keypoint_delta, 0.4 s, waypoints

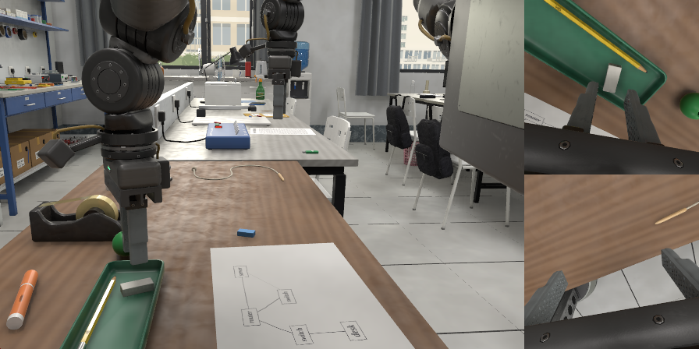R 42 96 989, 0 100 0, 10 0 99, 110. L -159 226 509, 0 100 0, -47 0 88, 32. Camera 1041, 0 24 97, 100 -2 0

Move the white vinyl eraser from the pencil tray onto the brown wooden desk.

R500500500 L500545501
